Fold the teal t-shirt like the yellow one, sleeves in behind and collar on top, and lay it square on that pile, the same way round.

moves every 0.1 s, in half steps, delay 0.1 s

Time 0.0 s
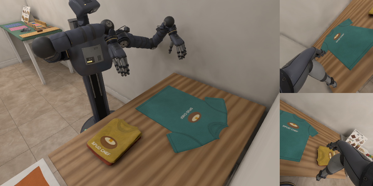C536 R468604451500600500549500413096t515488623i521606624m504606625r487607622l472604602e390562425 L551620524500600500451500587096t515512623i521394624m504394625r487393622l472396602e517625598

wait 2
R499502502504500501500
R498506503509502501500
R496510502514504500500e493508493
R495514504520504499500e488510489
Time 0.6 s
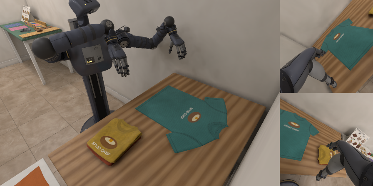C536 R468605451500600505548504413096t515488623i521606624m504606625r487607622l472604602e390563425 L552620524500600500451500587096t515512623i521394624m504394625r487393622l472396602e517625598

R494516508526504501500e485514487
R493518510532506500500e483518486
R494518513539508500500e482524483
R494516516544510498500e477528480
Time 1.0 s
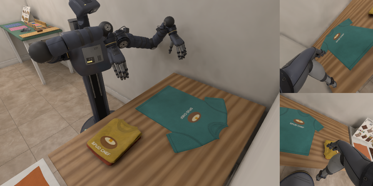C536 R467609454501597526545523413096t515488623i521606624m504606625r487607622l472604602e387566422 L552620524500600500451500587096t515512623i521394624m504394625r487393622l472396602e517626598

R493512517549514499500e473528479
R493508517554516498500e470532480
R495500518560518497500e466536479
R497490515565522496500e461540479
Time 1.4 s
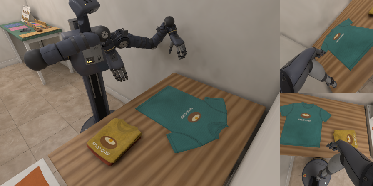C536 R466610459507580560537554424096t515488623i521606624m504606625r487607622l472604602e381572418 L552620524500600500451500587096t515512623i521394624m504394625r487393622l472396602e516625598

R501482510570526496500e458542479
R504472501574530497500e457546481
R506462487577534496500e453548483
R509452472581538494500e447548486
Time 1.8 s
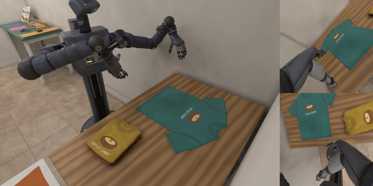C536 R467604462525537589526586457096t515488623i521606624m504606625r487607622l472604602e373581414 L552620524500600500451500587096t515512623i521394624m504394625r487393622l472396602e517625598

R510446453585542495500e445548489
R509442429587544496500e442548493
R505444402589548497500e440554496
R499450376593552497500e435552500
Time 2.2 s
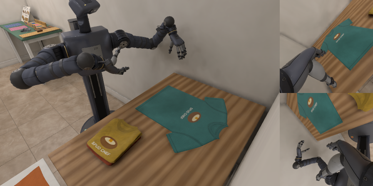C536 R471589449554478581524597510096t515488623i521606624m504606625r487607622l472604602e361592411 L552620524500600500451500587096t515512623i521394624m504394625r487393622l472396602e517626598

R488462350595554499500e435546504
R474478326595556499500e434546509
R459500306597558500500e433544513
R438524295598560498500e430540518
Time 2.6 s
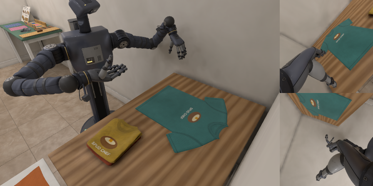C536 R468581412577439520540570559096t515488623i521606624m504606625r487607622l472604602e347602412 L552620524500600500451500587096t515512623i521394624m504394625r487393622l472396602e517626598

R420546297598560498500e432540522
R412558316598554498500e438534524
R415562347597546495500e449524522
R424568377595542494500e458518520
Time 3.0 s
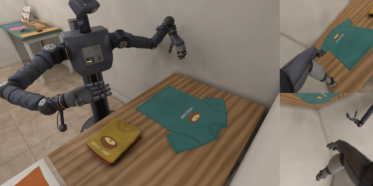C536 R450592367568452445569519570096t515488623i521606624m504606625r487607622l472604602e333610416 L551620524500600500451500587096t515512623i521394624m504394625r487393622l472396602e516625598

R436574404591536494500e471514514
R460574430585532495500e491514506
R491570453577526501500e511512498
R518570481571518509500e524508492
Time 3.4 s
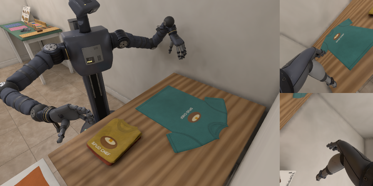C536 R437610346547500412585475546096t515488623i521606624m504606625r487607622l472604602e326613419 L551620524500600500451500587096t515512623i521394624m504394625r487393622l472396602e517626598

R530568506568510514500e528504490
R535568531565502517500e531504490
R534566547564496516500e531504490
R533562563563490518500e528500490
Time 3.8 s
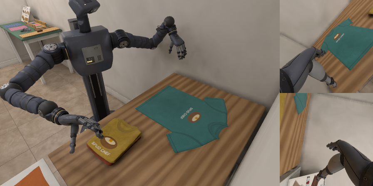C536 R443627348539549422591467525096t515488623i521606624m504606625r487607622l472604602e332614417 L552620524500600500451500587096t515512623i521394624m504394625r487393622l472396602e516625598

R531554576560484518500e527500492
R514542572554482520500
R483532539548490522500
R445524492539504524500
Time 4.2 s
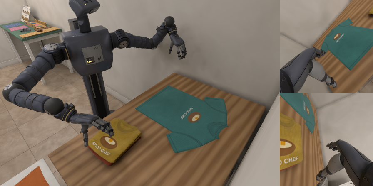C536 R447639364536581454593470521096t515488623i521606624m504606625r487607622l472604602e338614416 L552620524500600500451500587096t515512623i521394624m504394625r487393622l472396602e517625598

R414520457534514525500
R399516446530520523500
R400510452527520521500
R407506462524518518500
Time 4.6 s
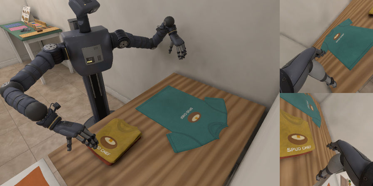C536 R428644357517595474598483505096t515488623i521606624m504606625r487607622l472604602e336610415 L552620524500600500451500587096t515512623i521394624m504394625r487393622l472396602e516625598

R418500472523516516500
R427500480523514513500
R437498487519512511500e493498503
R445498492516510508500
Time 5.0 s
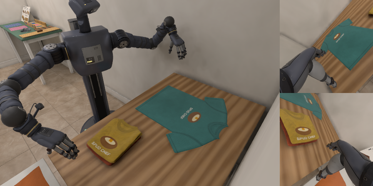C536 R410644352505599490599494492096t515488623i521606624m504606625r487607622l472604602e334607416 L552620524500600500451500587096t515512623i521394624m504394625r487393622l472396602e516625598

R457498495513508506500
R469496496509506504500
R479498498507504504500
R488500499503502502500
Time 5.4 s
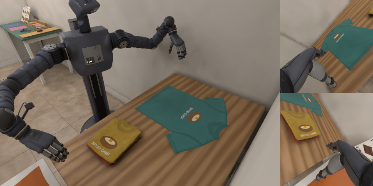C536 R401644351501600499599499486096t515488623i521606624m504606625r487607622l472604602e333607416 L552620524500600500451500587096t515512623i521394624m504394625r487393622l472396602e517626598

R496500499
hold
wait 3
L498502499
L496508495499502502500
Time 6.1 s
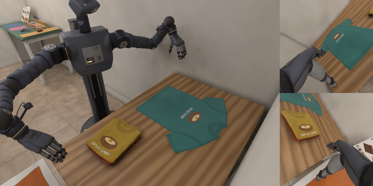C536 R400644351500600500599500485096t515488623i521606624m504606625r487607622l472604602e332607416 L552620524500600500451500587096t515512623i521394624m504394625r487393622l472396602e517626598

L495514489497506505500e498510496
L493518486496508507500e498520489
L491524482497508508500e499522487
L488528478497510508500e499522487
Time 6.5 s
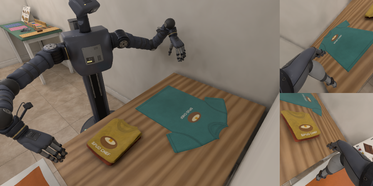C536 R400644351500600500599500485096t515488623i521606624m504606625r487607622l472604602e332607416 L550623522496600498455500589096t515512623i521394624m504394625r487393622l472396602e516628597

L483532472493512510500e497528483
L478534464492514512500e497536476
L476536457492518512500e499534473
L470538448489520512500e497538469
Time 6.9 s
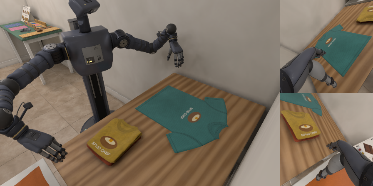C536 R400644351500600500599500485096t515488623i521606624m504606625r487607622l472604602e332607416 L546631514488599495464501593096t515512623i521394624m504394625r487393622l472396602e516634593

L462538441488522514500e497542462
L455536434488526514500e498542456
L448532427487528513500e499540451
L440526421485530512500e499540444
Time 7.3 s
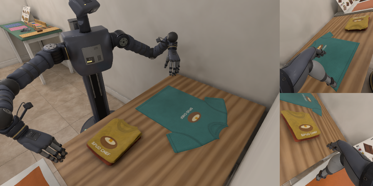C536 R400644351500600500599500485096t515488623i521606624m504606625r487607622l472604602e332607416 L537639501477597490481506598096t515512623i521394624m504394625r487393622l472396602e516642585

L430520414482534512500e500538435
L421514409482536512500e500536428
L413508408483538510500e502530422
L403498408483542508500e502524417
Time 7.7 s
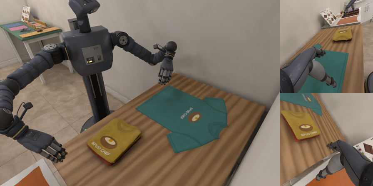C536 R400644351500600500599500485096t515488623i521606624m504606625r487607622l472604602e332607416 L520643481465593487506517598096t515512623i521394624m504394625r487393622l472396602e516650571

L393490412481544507500e500518413
L387484414481544504500e500512411
L379480421480546501500e499504408
L373476431481546499500e500496406
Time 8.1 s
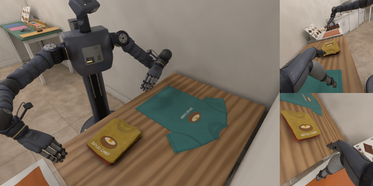C536 R400644351500600500599500485096t515488623i521606624m504606625r487607622l472604602e332606416 L496640462457590488538530588096t515512623i521394624m504394625r487393622l472396602e517653552

L370472442482546498500e499488405
L370472454483548496500e497480407
L372474465486546493500e496472408
L376480477487544491500e496466413
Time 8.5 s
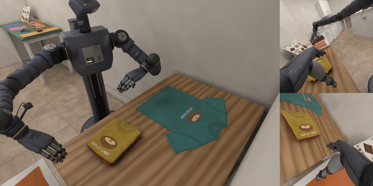C536 R400644351500600500599500485096t515488623i521606624m504606625r487607622l472604602e332606416 L467635451457590493567537564096t515512623i521394624m504394625r487393622l472396602e517651531

L381484487486544488500e494462416
L387490496488542485500e492456422
L396496505491540484500e492454430
L408504511491538484500e489452435
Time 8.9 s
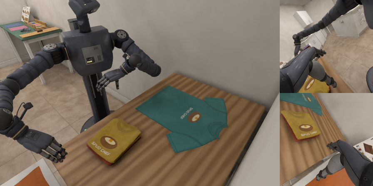C536 R400644351500600500599500485096t515488623i521606624m504606625r487607622l472604602e332606416 L442632449465594498587533536096t515512623i521394624m504394625r487393622l472396602e515642512

L421510514492534483500e488452442
L430514518493532481500e488450446
L441520520495528482500e488450453
L452522518495524482500e488456461
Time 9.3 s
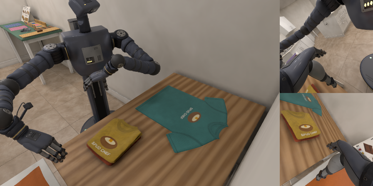C536 R400644351500600500599500485096t515488623i521606624m504606625r487607622l472604602e332607416 L426635452479598501597521510096t515512623i521394624m504394625r487393622l472396602e512631498

L463522519497522483500e487456465
L472522517498520484500e488462471
L478520514497516486500e488466475
L483518510496514488500e492468480
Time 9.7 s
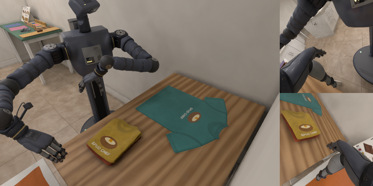C536 R400644351500600500599500485096t515488623i521606624m504606625r487607622l472604602e332606416 L418640456492600501599508493096t515512623i521394624m504394625r487393622l472396602e510621490

L489516509498512489500e492472483
L493512507500508493500e493480488
L496508507501504496500e499486494
L498504503499502497500e498494496
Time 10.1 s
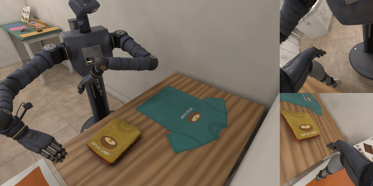C536 R400644351500600500599500485096t515488623i521606624m504606625r487607622l472604602e332607416 L416643458499600500599501486096t515512623i521394624m504394625r487393622l472396602e508615487

hold
hold
hold
B504500504
B516500513
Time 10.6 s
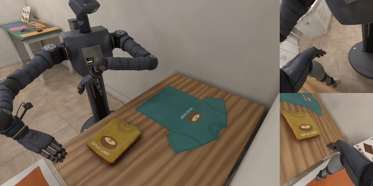C536 R400644351500600500599500485096t515488623i521606624m504606625r487607622l472604602e332607416 L416644458500600500599500485096t515512623i521394624m504394625r487393622l472396602e508615486

B531501525
R509506494 B543501536
R512508493 L509504494 B552502542
B558502546
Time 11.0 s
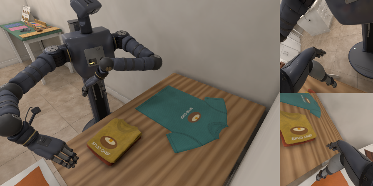C536 R419644342501600500600499492096t515488623i521606624m504606625r487607622l472604602e347607402 L427644449500600500600500492096t515512623i521394624m504394625r487393622l472396602e517615484

B558502547
B553502543
B544502537
B532501526
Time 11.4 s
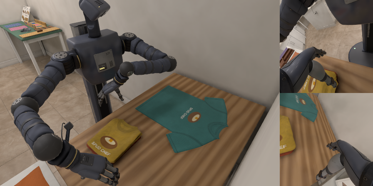C536 R460644325500600500600500506096t515488623i521606624m504606625r487607622l472604602e380607375 L453644433500600500600500506096t515512623i521394624m504394625r487393622l472396602e537615480

B517501513
R491494503 B505500506
B500500511
B499500523
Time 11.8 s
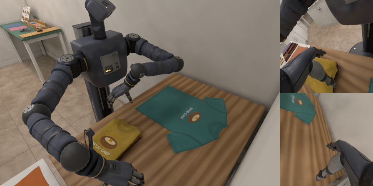C536 R476644321500600500599500511096t515488623i521606624m504606625r487607622l472604602e393607366 L464644428499600500599501511096t515512623i521394624m504394625r487393622l472396602e544615480

R506500502 B500500537
R509502501 B500500549
R505500503 B500500558
R501498503 L501498503 B500500565
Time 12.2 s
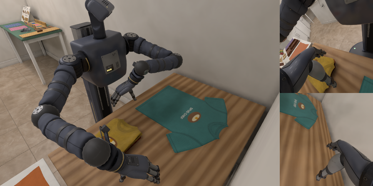C536 R493644327500600500598500521096t515488623i521606624m504606625r487607622l472604602e407607364 L470644433500600500598500521096t515512623i521394624m504394625r487393622l472396602e546615492

B500500570
B500500574
R503500502 B500500576
B500500576
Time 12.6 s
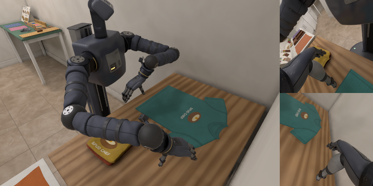C536 R528644345500600500591500541096t515488623i521606624m504606625r487607622l472604602e436607363 L483644443500600500591500541096t515512623i521394624m504394625r487393622l472396602e545615517

R499498502 L499500502 B500500574
B500500569
B500500561
B500500552
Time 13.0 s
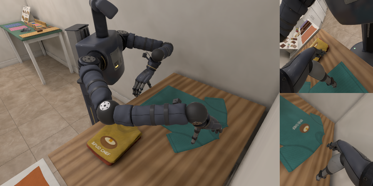C536 R560644372500600500580500561096t515488623i521606624m504606625r487607622l472604602e466607368 L495644458500600500580500561096t515512623i521394624m504394625r487393622l472396602e538615543

R497500498 B500500543
B500500532
L498500499 B500500519
R498500496
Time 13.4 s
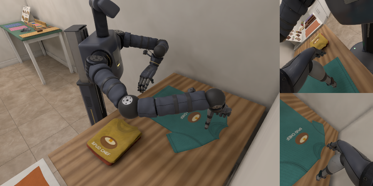C536 R576644391500600500571500571096t515488623i521606624m504606625r487607622l472604602e484607375 L500644468500600500571500571096t515512623i521394624m504394625r487393622l472396602e531615558

L498500496
R498500496
hold
hold
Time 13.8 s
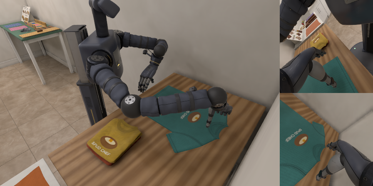C536 R577644392500600500570500572096t515488623i521606624m504606625r487607622l472604602e485607375 L500644468500600500570500572096t515512623i521394624m504394625r487393622l472396602e531615559

Rt500501500i500499500m500499500r500499500 Lt500499500i500501500m500501500r500501500
R500504500t500504501i500498501r500498500l500498501 L500504500t500496501i500502501r500503500l500502501
R500508500t500514503i500493502m500496500r500495500l500497502 L500508500t500487503i500507502m500504500r500505500l500503502
R499516502t500505501i500496501m500499500 L500516500t500495501i500504501m500501500
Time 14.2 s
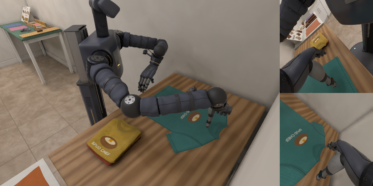C536 R577644392500600500570500572096t515489623i521604625m504606625r488606622l472604602e485607375 L500644468500600500570500572096t515511623i521396625m504394625r487394622l472396602e531615559

R498522503i500496500m500496500r500497500 L500524500i500504500m500504500r500503500
R496530502i500501500m500499500r500497500l500497501 L500532500t500501500i500501500m500501500r500503500l500503501
R496536502t500508501i500497501m500497500r500495500l500496502 L500536500t500489501i500505501m500504500r500505500l500504502
R497540505t500503500i500497500m500497500r500497500l500499501 L500540500t500498500i500503500m500505500l500502501
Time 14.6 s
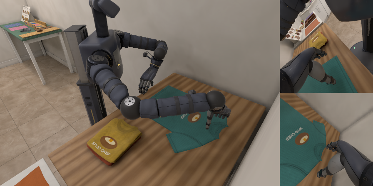C536 R577649393500600500570500572091t515495625i521600626m504602625r488601622l472601604e484609375 L500649468500600500570500571090t515505625i521401625m504398625r488399622l472399604e530618559

R497540505t500504500m500495500r500495500l500498501 L502540501t500499499i500503499m500505500r500505500l500502501
R498538503t500500499i500499499m500495500 L502538501t500502499i500501499m500505500l500501500
R498538503t500502499i500497499m500495500r500495500l500495502 L500540500t500498499i500503500m500505500r500505500l501504502
R497540505t500503500i500496500m500495500r500496500 L500540500t500496500i500504500m500505500l500504502
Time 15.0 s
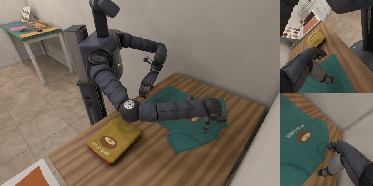C536 R576658393500600500570500572082t515500625i521596626m504598625r488595622l472596607e483613375 L500658468500600500570500571082t515501625i521405625m504403625r488405622l472403606e528623560

R497540505t500505500i500495500m500495500r500495500l500497501 L500538500t500496500m500501500r500505500l500506503
R496538502i500495500m500495500 L500538500t501481500i500511500m500505500
R496538502t500504500i500495500m500495500r500495500l500498500 L500538500t500496500i500505500m500505500r500505500l501504501
R498534503t500503500i500495500m500495500 L502534501t500498500l501503501
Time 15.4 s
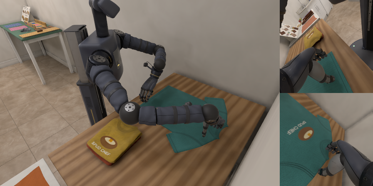C536 R576667394500600500570500572072t515504624i521591625m504592625r488590622l473589609e482617376 L500667468500600500570500571070t515494625i521411625m504407625r488410621l472408608e527627561

R498526503t500505500i500497500m500499500r500495500l499499500 L500528500t499502500i500502500m500505500r500505500l500505500
R498518503t501519499i500490500m500495500l499500499 L500518500m500505500
R499510502t500503500i500498500m500499500l499501499e498496499 L500510500t500492500i500505500m500502500
R500504500t501517498i500489499m500492499l499503498 L500504500t500499500i500501500m500502500
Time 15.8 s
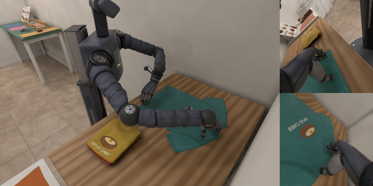C536 R575673395500600500570500572060t515511624i521585625m504588625r488585622l473583611e482619376 L500673468500600500570500572060t515490625i521416625m504414625r488415621l473414609e525630561

R500500500t499493500i500502500m500498500 Lt501490499i500506500m500503500
Lt500503500i500499500m500501500
Li500498500
hold
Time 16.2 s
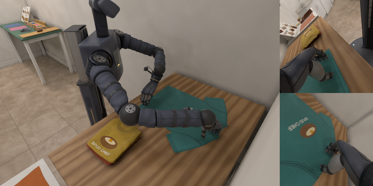C536 R575673395500600500570500572052t515515624i521581625m504583625r488584622l473582611e482618376 L500673468500600500570500572050t515484624i521420625m504417625r488416622l472415609e525631561

L500500500
R500502500 L500504500
R500508500 L500508500
R500510500 L500510500
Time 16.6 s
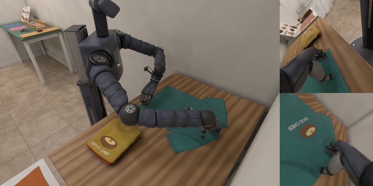C536 R575674395500600500570500572058t515511624i521583625m504584625r488584622l473583611e482618376 L500674468500600500570500572058t515489625i521417625m504416625r488416622l472415609e525631561

R500510500501500498500 L500510500499500502500
R500510500 L500510500
R498510499 L499510502
R500506500 L499508502
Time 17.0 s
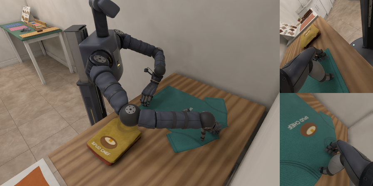C536 R575676395501600501570499572058t515511624i521583625m504584625r488584622l473583611e482620376 L501676467499600499570501572058t515489625i521417625m504416625r488416622l472415609e524632561

Le502496504
hold
L500498500
hold
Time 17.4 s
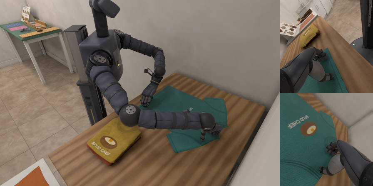C536 R575677395501600501570499572058t515511624i521583625m504584625r488584622l473583611e482620377 L500677468499600499570501572058t515489625i521417625m504416625r488416622l472415609e524632562

hold
L500500500
R500504500 L500504500
R500506500 L500506500
R500506500 L500506500
R500506500 L500506500
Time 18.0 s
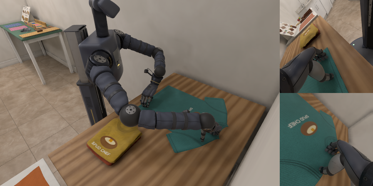C536 R575677395501600501570499572058t515511624i521583625m504584625r488584622l473583611e482620377 L501678468499600499570501572058t515489625i521417625m504416625r488416622l472415609e524632562

R499506502 L500506500
R500506500 L500506500t500501499
R500508500
L500506500499500502500
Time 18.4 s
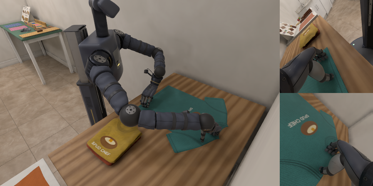C536 R575678395501600501570499572058t515510624i521583625m504583625r488584622l473583611e482621377 L500678468499600499570501572058t515490624i521417625m504417625r488416622l472415609e524632561

Rt501500500
hold
L500506500
Lt500499501
hold
Rt501500501
L502508501m499500501
hold
Rt501503500i500499500m500499500r500494500l499502498 Lt500497500i500501500m500501500r500505500l500504500
